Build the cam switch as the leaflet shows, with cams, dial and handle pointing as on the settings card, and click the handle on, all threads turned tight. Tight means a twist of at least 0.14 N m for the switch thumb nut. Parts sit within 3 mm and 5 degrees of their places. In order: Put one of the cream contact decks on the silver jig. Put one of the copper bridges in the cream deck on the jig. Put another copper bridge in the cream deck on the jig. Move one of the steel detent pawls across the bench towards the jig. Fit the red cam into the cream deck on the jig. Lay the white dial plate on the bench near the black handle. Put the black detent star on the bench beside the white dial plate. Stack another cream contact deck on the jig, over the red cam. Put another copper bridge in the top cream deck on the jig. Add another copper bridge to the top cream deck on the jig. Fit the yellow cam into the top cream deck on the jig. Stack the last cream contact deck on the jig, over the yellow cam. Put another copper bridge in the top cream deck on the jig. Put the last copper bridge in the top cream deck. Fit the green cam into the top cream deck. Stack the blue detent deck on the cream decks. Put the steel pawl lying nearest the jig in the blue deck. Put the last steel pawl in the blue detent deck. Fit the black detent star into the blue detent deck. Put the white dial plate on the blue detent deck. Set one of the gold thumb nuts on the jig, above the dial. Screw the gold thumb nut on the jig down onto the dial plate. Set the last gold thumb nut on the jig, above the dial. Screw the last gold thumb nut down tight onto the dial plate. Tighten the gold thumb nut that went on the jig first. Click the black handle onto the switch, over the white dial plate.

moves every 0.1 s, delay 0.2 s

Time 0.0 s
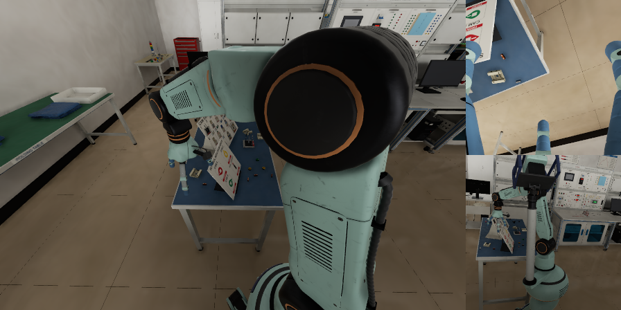C543 R466607340500600500417500445142t500418647i571541647m429541647e525517282

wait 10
B500501498
B501505494
B503509488
B505514482
B506518476
B507522472
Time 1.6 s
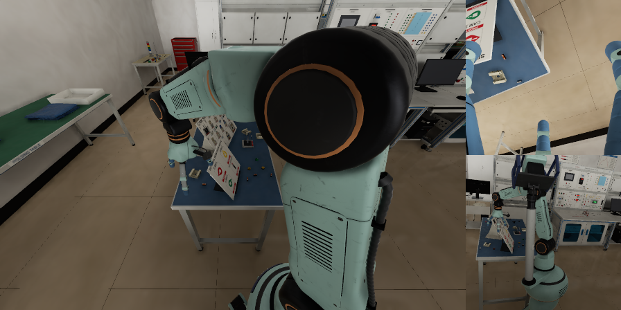C543 R465607340500600500417500445142t500418647i571541647m429541647e524517282

B508526467
B509529462
B510531459
B511533456
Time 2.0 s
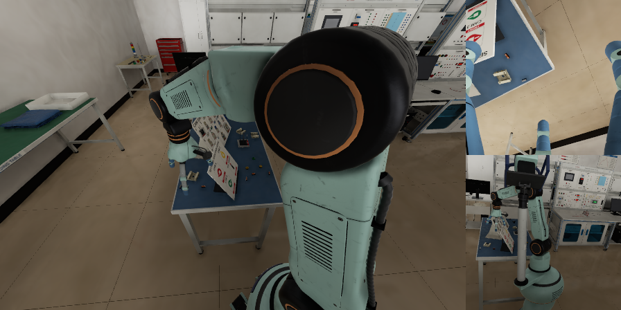C543 R465607340500600500417500445142t500418647i571541647m429541647e523517282

B512535454
B512536452
B512536451
B512537451
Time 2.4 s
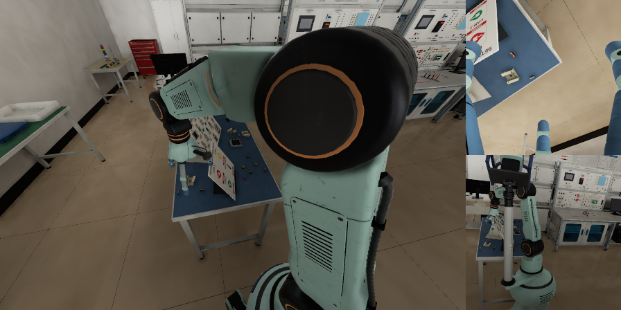C543 R466607340500600500417500445142t500418647i571541647m429541647e525517282

B512536453
B512535454
B511533456
B510530459
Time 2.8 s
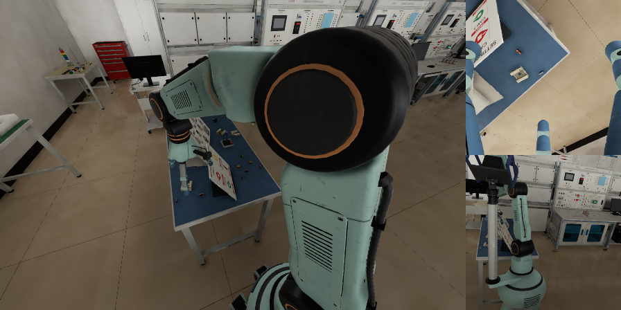C543 R466607340500600500417500445142t500418647i571541647m429541647e523517282

B509528462
B508525466
B507522472
B506518478
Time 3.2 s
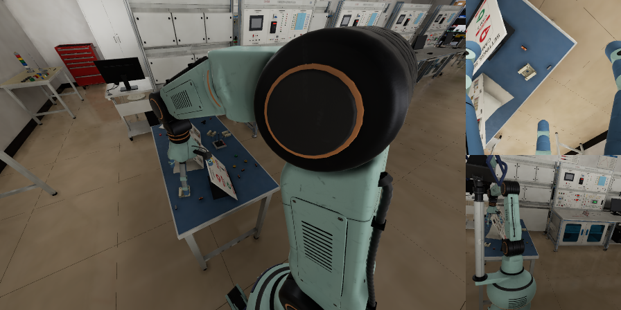C543 R466607340500600500417500445142t500418647i571541647m429541647e524517282

B504513483
B502508488
B501504494
hold
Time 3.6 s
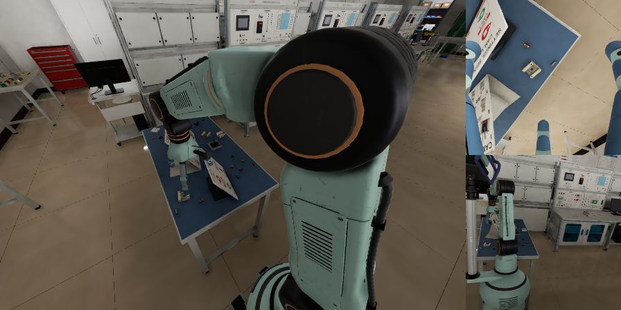C543 R466607340500600500417500445142t500418647i571541647m429541647e525517282

hold
hold
B500502503
B500506511
